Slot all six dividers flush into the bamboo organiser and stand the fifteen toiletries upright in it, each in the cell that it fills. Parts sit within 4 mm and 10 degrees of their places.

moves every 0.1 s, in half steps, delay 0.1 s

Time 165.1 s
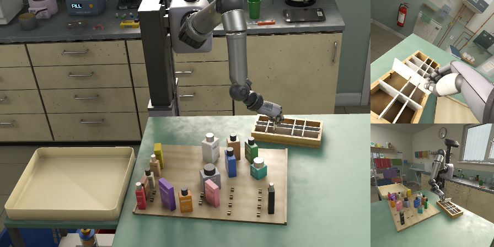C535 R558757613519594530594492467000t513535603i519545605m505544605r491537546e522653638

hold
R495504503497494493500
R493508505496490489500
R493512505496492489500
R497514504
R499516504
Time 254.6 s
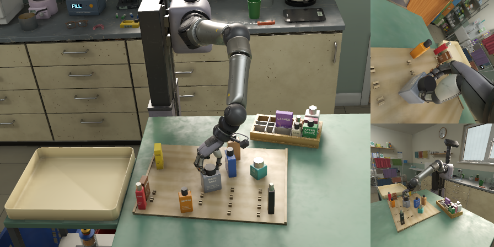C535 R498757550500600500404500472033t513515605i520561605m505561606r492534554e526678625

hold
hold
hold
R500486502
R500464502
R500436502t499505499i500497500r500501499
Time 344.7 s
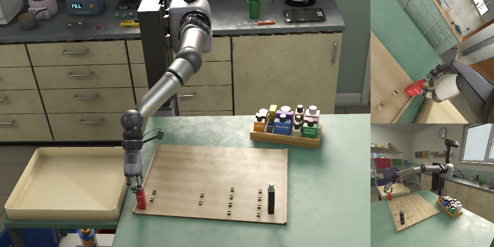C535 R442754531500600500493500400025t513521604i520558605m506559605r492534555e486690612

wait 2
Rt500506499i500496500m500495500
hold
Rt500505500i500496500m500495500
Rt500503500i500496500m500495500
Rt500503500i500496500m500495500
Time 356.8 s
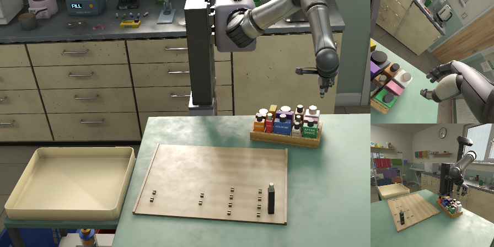C535 R602729611499600501536499593025t512521604i520558606m505558605r492534555e587657655

B534501500
B521500500
B509499500
hold
hold
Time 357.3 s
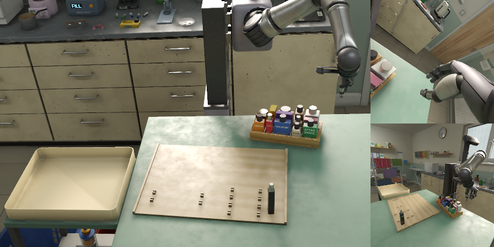C535 R614729610499600501536499593025t512521604i520558606m505558605r492534555e603657654

hold
hold
hold
hold
hold
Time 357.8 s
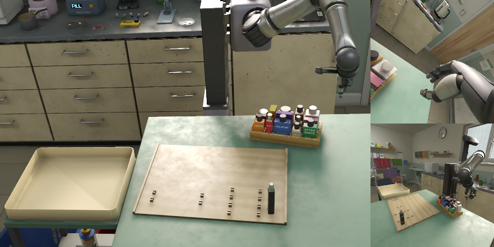C535 R614729610499600501536499593025t512521604i520558606m505558605r492534555e603657654

hold
R500498500
R505500493496504497500
R512504478491510492500
R519506457484518485500
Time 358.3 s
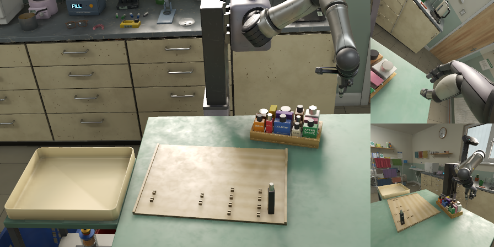C535 R615729609500600500537500593025t512521604i520558606m505558605r492534555e603657653

R525508433477526478500
R531506408468536473500
R531502381463548468500
R529494357457558463500
R517482333454570460500
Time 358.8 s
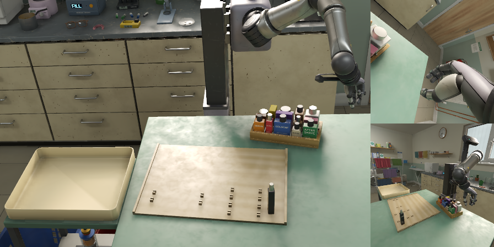C535 R621730590515597479559509580025t512521604i520558606m505558605r492534555e601658648

R499470309450582457500e474516447
R471456293450594455500e472520445
R436446281451604454500e467522440
R398438281455612452500e462524437
R354436288459622451500e456526436
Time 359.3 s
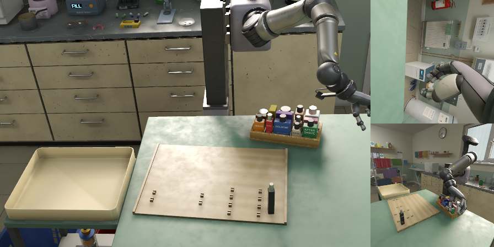C535 R617723546514576437597502525025t512521604i520558606m505558605r492534555e595661636

R314440308464628450500e451530437
R279450337470632449500e449532441
R253466375478634446500
R239488413485632441500
R238512451492628438500
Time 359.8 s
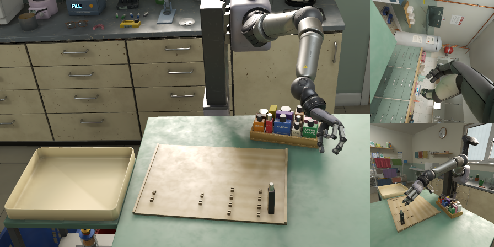C535 R574712509472563428573465441025t512521604i520558606m505558605r492534555e585667623

R260530483496622435500
R314540508504610436500
R385538522512592439500e459520477
R451534528519572442500e468510485
R495532534523556445500
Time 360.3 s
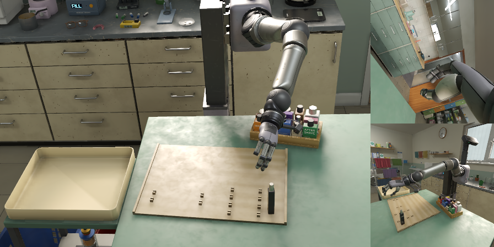C535 R532719507458582461488453413025t512521604i520558606m505558605r492534555e573673614

R517532535527546448500
R527528535526538452500
R533524534525532456500e481504493
R535518532524524461500e485506493
R536514528522518467500
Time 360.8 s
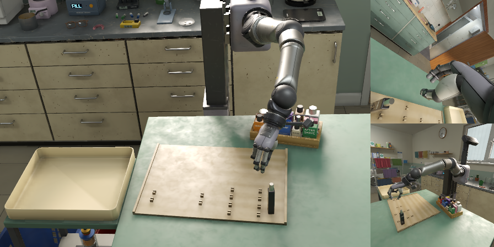C535 R537726514484598488448481417025t512521604i520558606m505558605r492534555e569673613

R531508523518512475500
R523506518513508482500
R514502512508506489500
hold
hold
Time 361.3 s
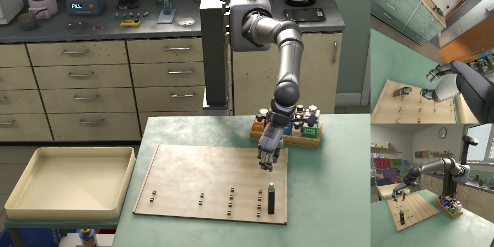C535 R543728519499600500440499420025t512521604i520558606m505558605r492534555e566673612

R501498504500500498500
hold
hold
hold
R499518504t501503500i500497500m500499500
R499536504500498500500t501508498i499495499m500497499r500500499
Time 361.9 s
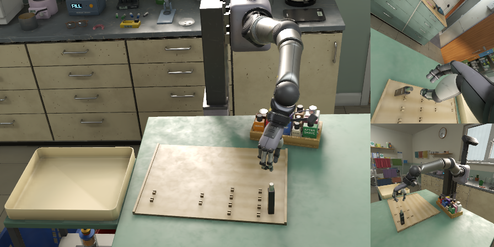C535 R543728519500600500439500420025t512521604i520558606m505558605r492534555e566673612

R499556504t500501500i500499500m500499500r500500501
R502556502i500501500
R502542502r500500501
hold
R499504504
